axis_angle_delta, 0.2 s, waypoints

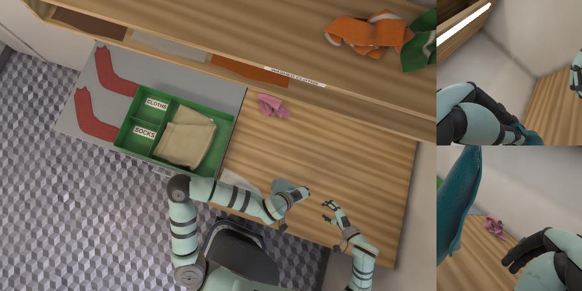R 471 -198 981, 9 44 -89, 87 40 29, 37, tips 13 15 104, 17 64 105, 3 64 105. L 483 -42 1118, 27 -22 -94, -71 61 -34, 0, tips 13 -34 106, 18 -42 105, 4 -43 106. Base. Camera 343 229 2073, 19 8 -98, 39 -92 0

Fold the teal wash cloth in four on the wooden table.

right position: 0.3 1.4 0.0; rotation: 0.64 0.54 -0.55 8.2; gripper: 3.7; thumb: 0.0 0.0 0.0; index: 0.0 0.0 0.0; middle: 0.0 0.0 0.0
left position: 0.0 0.0 0.0; rotation: -0.83 0.24 0.51 0.1; gripper: 0.0; thumb: 0.4 -3.7 -2.0; index: -0.3 2.2 -1.2; middle: 0.1 1.3 -0.8
base: 0.0 0.0 0.0
